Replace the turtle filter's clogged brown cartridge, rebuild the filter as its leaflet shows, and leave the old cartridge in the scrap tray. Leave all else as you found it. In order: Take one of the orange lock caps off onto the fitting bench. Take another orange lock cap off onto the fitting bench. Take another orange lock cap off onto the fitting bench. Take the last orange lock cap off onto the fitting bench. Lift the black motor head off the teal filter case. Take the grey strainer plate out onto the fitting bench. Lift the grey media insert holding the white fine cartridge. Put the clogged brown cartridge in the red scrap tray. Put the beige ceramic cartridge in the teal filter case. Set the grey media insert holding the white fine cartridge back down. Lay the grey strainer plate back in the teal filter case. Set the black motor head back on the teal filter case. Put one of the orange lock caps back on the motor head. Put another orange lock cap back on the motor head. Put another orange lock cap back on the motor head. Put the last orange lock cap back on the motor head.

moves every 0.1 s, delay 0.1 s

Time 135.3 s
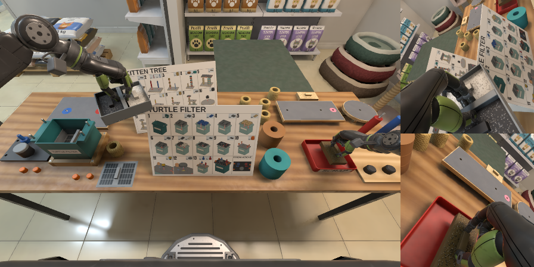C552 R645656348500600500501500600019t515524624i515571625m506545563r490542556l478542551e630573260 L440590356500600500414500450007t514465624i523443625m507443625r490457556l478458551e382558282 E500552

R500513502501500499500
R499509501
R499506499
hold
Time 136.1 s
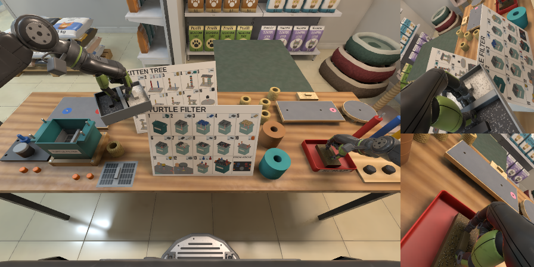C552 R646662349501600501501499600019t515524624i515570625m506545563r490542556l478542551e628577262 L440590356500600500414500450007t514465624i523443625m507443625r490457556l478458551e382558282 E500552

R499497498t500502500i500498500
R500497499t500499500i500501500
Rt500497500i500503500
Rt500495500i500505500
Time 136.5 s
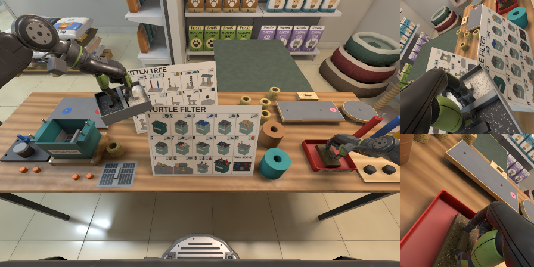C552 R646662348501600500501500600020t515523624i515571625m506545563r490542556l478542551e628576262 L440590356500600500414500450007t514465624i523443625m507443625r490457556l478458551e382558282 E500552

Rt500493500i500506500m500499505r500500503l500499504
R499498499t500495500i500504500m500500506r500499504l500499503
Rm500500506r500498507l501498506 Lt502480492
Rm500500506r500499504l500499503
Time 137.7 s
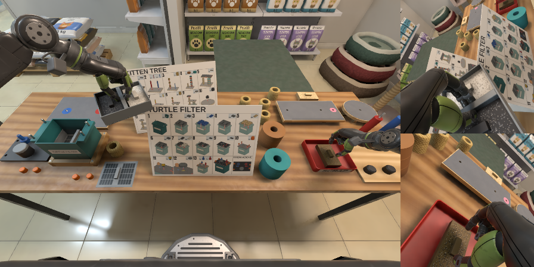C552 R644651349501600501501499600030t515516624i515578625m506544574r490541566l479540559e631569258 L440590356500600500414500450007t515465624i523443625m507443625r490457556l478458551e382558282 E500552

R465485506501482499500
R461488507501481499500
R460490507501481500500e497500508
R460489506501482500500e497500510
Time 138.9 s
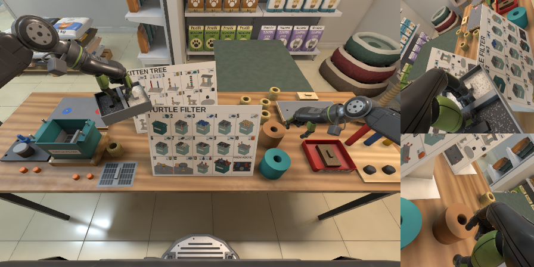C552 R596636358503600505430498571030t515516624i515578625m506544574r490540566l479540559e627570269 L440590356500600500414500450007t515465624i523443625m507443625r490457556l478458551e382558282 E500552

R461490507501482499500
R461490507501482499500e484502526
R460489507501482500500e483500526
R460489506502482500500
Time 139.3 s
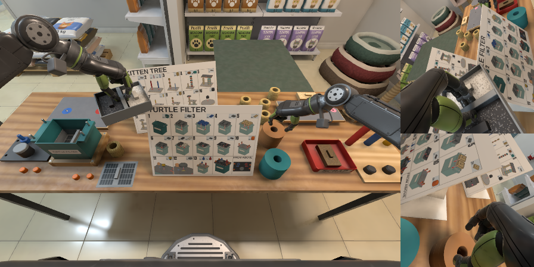C552 R577631362502600507411499546030t515516624i515578625m506544574r490540566l479540559e620572281 L440590356500600500414500450007t515465624i523443625m507443625r490457556l478458551e382558282 E500552

R461489506501482499500
R461489506501482499500
R462490506501482499500 Lt502481493
R465491505501484499500
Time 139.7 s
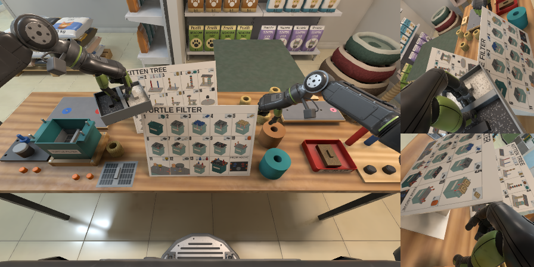C552 R563628365501600509403499524030t515516624i515578625m506544574r490540566l479540559e613573289 L440590356500600500414500450007t515465624i523443625m507443625r490457556l478458551e382558282 E500552

R473492504501488499500i500499500
R482494502501492500500
R492497501501496500500
R497498500
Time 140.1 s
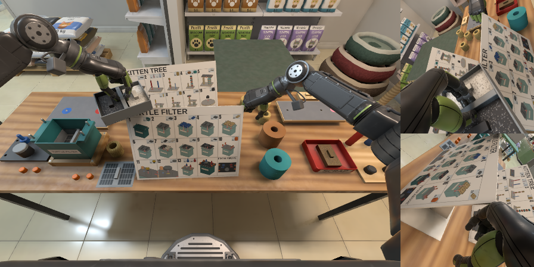C552 R551625367500599510400500505030t515516624i515577625m506544574r490540566l479540559e605573296 L440590355500600500414500450007t515465624i523443625m507443625r490457556l478458551e383558282 E500552

R501499499500500500500
hold
B500499500
B503496500
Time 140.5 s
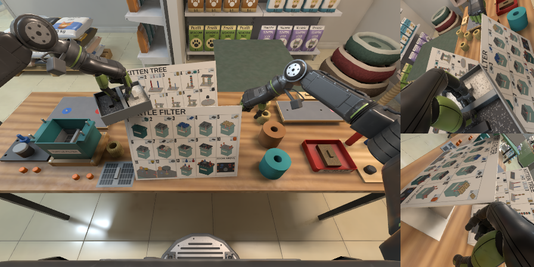C552 R550625368500599510400500504030t515516624i515577625m506544574r490540566l479540559e604573297 L440590355500600500414500450007t515465624i523443625m507443625r490457556l478458551e382558282 E500552

B508489500
B513482500
B518474500
B524467500
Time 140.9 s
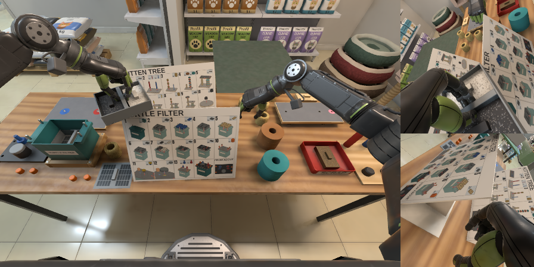C552 R551625368501599511400500504030t515516624i515577625m506544574r490540566l479540559e607573299 L441590356500600500414500450007t515465624i523443625m507443625r490457556l478458551e386558285 E500552

B529461500
R501499499 B532456499
B535451499
B538448500
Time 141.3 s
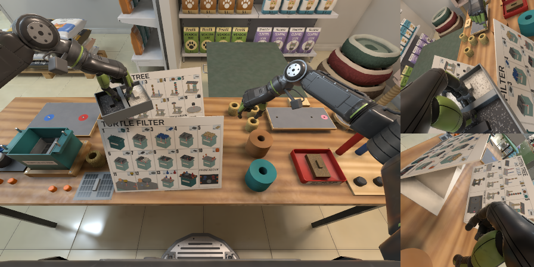C552 R550625368500599510400500504030t515516624i515577625m506544574r490540566l479540559e608573299 L440590356500600500414500450007t515465624i523443625m507443625r490457556l478458551e386558284 E500552

B540445500
B541444500
B541443500
B541444500
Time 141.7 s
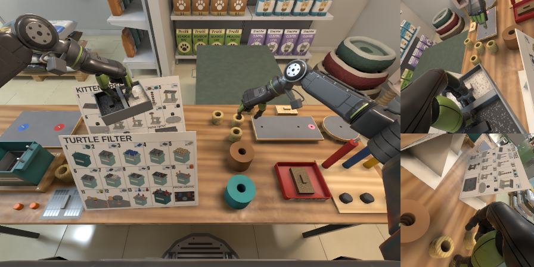C552 R550625368500599510400500504030t515516624i515577625m506544574r490540566l479540559e607573299 L440590356500600500414500450007t515465624i523443625m507443625r490457556l478458551e386558284 E500552

B540445500
B538448500
B535451500
B532456499
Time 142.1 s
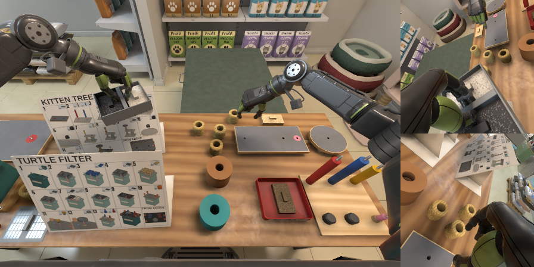C552 R550625367500599510400500504030t515516624i515577625m506544574r490540566l479540559e607573298 L440590355500600500414500450007t515465624i523443625m507443625r490457556l478458551e384558283 E500552

B528461500
B524467500
B519474500
B513482500
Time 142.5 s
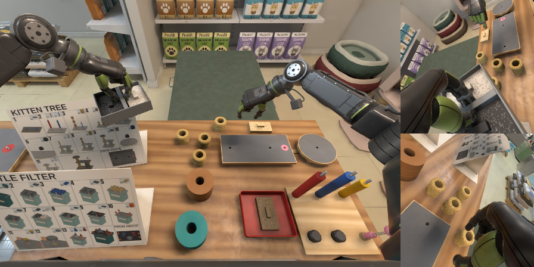C552 R550625367500599510400499504030t515516624i515577625m506544574r490540566l479540559e605573297 L440590355500600500414500450007t515465624i523443625m507443625r490457556l478458551e383558282 E500552

B508489500
hold
hold
B500500500
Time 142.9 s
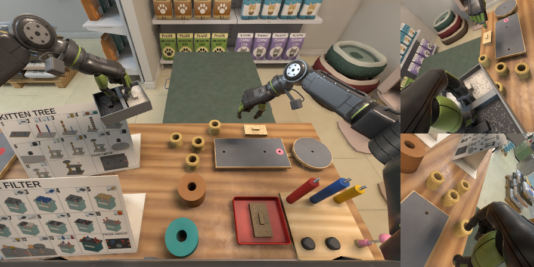C552 R550625367500599510400500504030t515516624i515577625m506544574r490540566l479540559e604573296 L440589355500600500414500450007t515465624i523443625m507443625r490457556l478458551e381558281 E500552

B501498500
B502497500
B503496500
B503495500
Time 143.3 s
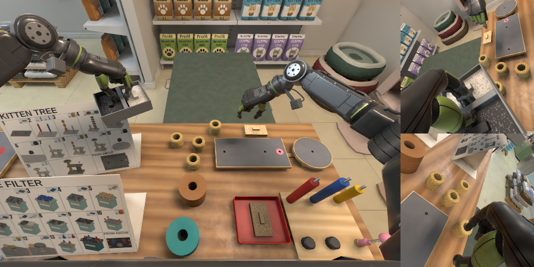C552 R550625368500599511400500504030t515516624i515577625m506544574r490540566l479540559e605573297 L440590356500600500414500450007t515465624i523443625m507443625r490457556l478458551e383558282 E500552

B504495500
B504495500
B504494500
B505493500
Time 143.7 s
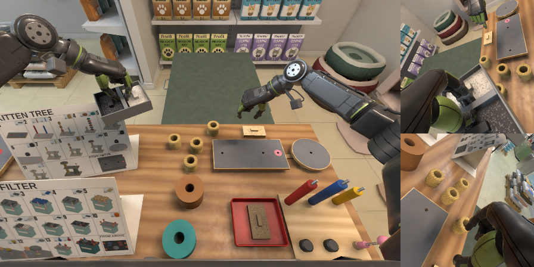C552 R550625368500599510400500504030t515516624i515577625m506544574r490540566l479540559e605573297 L440590355500600500414500450007t515465624i523443625m507443625r490457556l478458551e383558282 E500552

B505493500
B505493500
B506492500
B506491500
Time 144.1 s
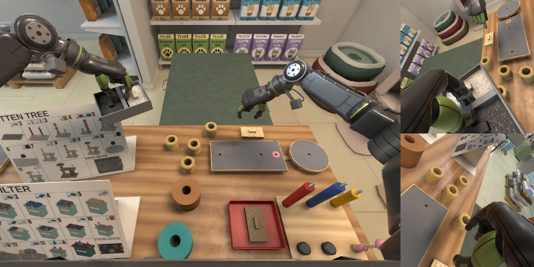C552 R550625368500599510400500504030t515516624i515577625m506544574r490540566l479540559e604573297 L440590355500600500414500450007t515465624i523443625m507443625r490457556l478458551e383558282 E500552

B506491500
B506492500
B507492500
B507491500
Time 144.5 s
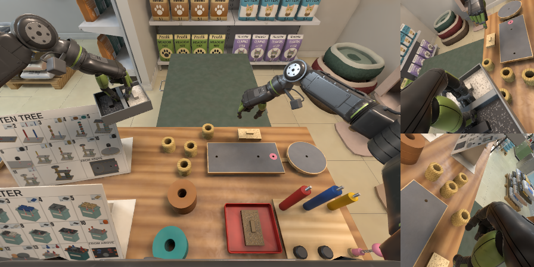C552 R550625368500599510400500504030t515516624i515577625m506544574r490540566l479540559e605573298 L440590355500600500414500450007t515465624i523443625m507443625r490457556l478458551e383558282 E500552

B507491500
B506491500
B506491500
B506491500
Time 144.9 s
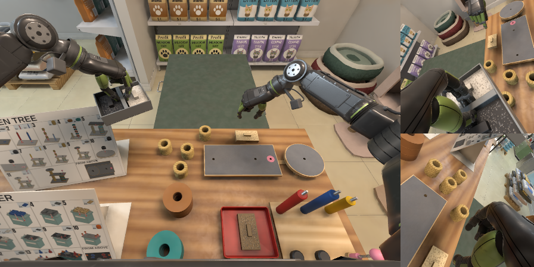C552 R550625367500599510400500504030t515516624i515577625m506544574r490540566l479540559e605573297 L440590355500600500414500450007t515465624i523443625m507443625r490457556l478458551e383558282 E500552

B506492500
B505493500
B505493500
B505493500
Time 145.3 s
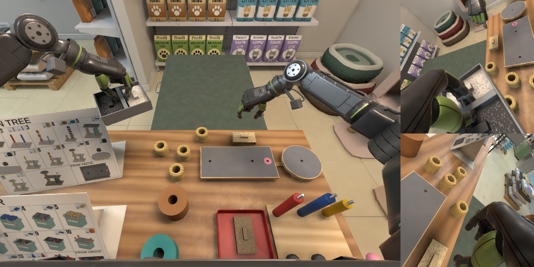C552 R550625368500599510400500504030t515516624i515577625m506544574r490540566l479540559e604573297 L440590355500600500414500450007t515465624i523443625m507443625r490457556l478458551e382558282 E500552

B505493500
B504494500
B504495500
B503496500
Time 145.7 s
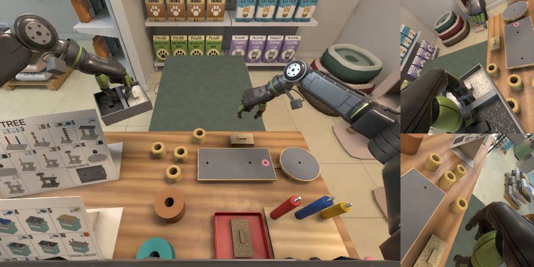C552 R550625368500599510400500504030t515516624i515577625m506544574r490540566l479540559e604573297 L440590355500600500414500450007t515465624i523443625m507443625r490457556l478458551e382558282 E500552

B503496500
B502497500
B502498500
hold
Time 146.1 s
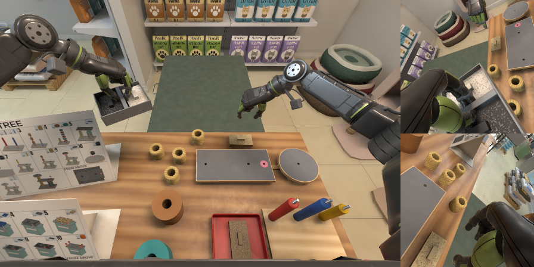C552 R550625367500599510400500504030t515516624i515577625m506544574r490540566l479540559e604573297 L440590355500600500414500450007t515465624i523443625m507443625r490457556l478458551e383558282 E500552

B501499500
hold
hold
hold
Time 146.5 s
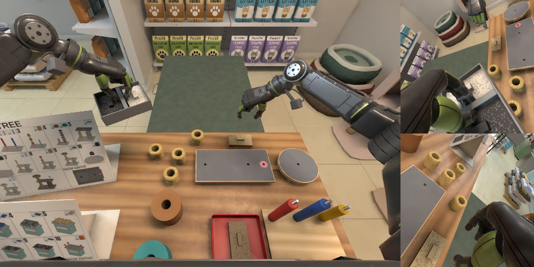C552 R550625368500599510400500504030t515516624i515577625m506544574r490540566l479540559e605573297 L440590355500600500414500450007t515465624i523443625m507443625r490457556l478458551e383558282 E500552

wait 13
Lt501481493
hold
R501504499
R502512499
R503523499
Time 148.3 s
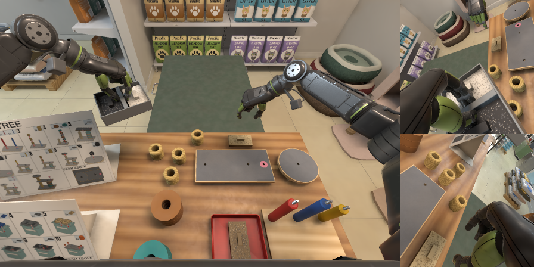C552 R550626368500599510400500504030t515516624i515577625m506544574r490540566l479540559e604574297 L440590355500600500414500450007t515465624i523443625m507443625r490457556l478458551e383558282 E500552

R503533499
R504538499
R504539499
R504532499
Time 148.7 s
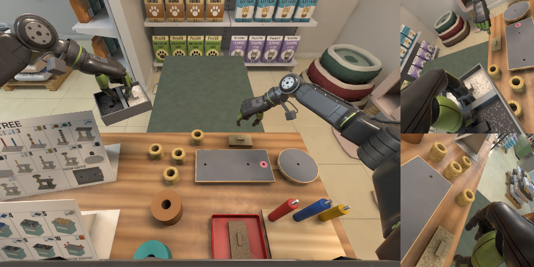C552 R552641368500599510400500504030t515516624i515577625m506544574r490540566l479540559e601581296 L440590355500600500414500450007t515465624i523443625m507443625r490457556l478458551e383558282 E500552

R502523499
R502512499
R500504499
hold
